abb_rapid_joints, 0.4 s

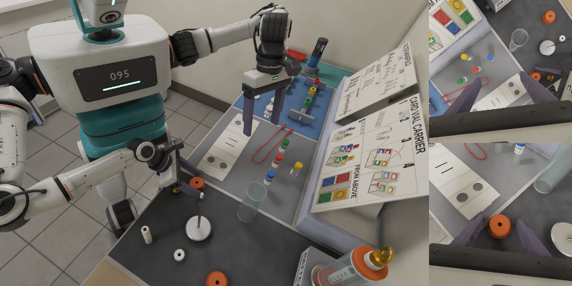R joints 70 16 -100 117 -142 55 48, 351 137 822, 26 59 -77, 91 -41 0, 81. L joints 135 68 -108 117 -73 96 -132, 405 310 1076, 21 0 -98, 0 -100 0, 96. Torso joints 334. Base. Camera 712 -101 1514, -53 42 -74, 54 84 10
T_ROB_R: MoveAbsJ [70.4,16.4,-100.1,116.8,-142.2,54.7,47.7], vmax, fine, tool0;
T_ROB_R: g_MoveTo 81.4;
T_ROB_L: MoveAbsJ [134.9,67.6,-108.1,117.0,-73.4,95.5,-132.0], vmax, fine, tool0;
T_ROB_L: g_MoveTo 96.0;
Set_torso [334.2];
Set_base [0.0,0.0,0.0];

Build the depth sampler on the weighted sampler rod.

T_ROB_R: MoveAbsJ [70.3,16.4,-100.1,116.8,-142.3,54.7,47.7], vmax, fine, tool0;
T_ROB_R: g_MoveTo 52.4;
Set_base [-0.2,0.0,0.0];
